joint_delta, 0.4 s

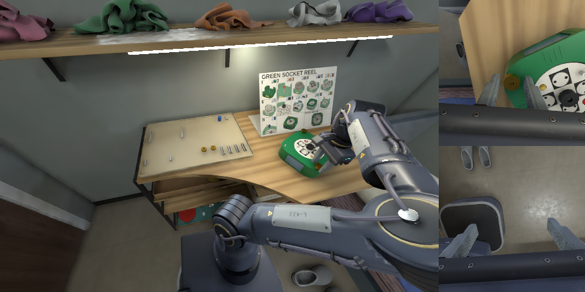R joints -12 -5 -24 109 -23 72 -5, 329 -349 841, 0 0 -100, 0 -100 0, 110. L joints 130 -56 71 94 42 87 120, 418 319 860, 0 0 -100, 9 100 0, 38. Torso joints 295. Base. Head 78 47. Camera -12 77 1309, 14 67 -73, 98 -20 0

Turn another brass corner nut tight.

L500500500500500500499462 B500500500 E500500
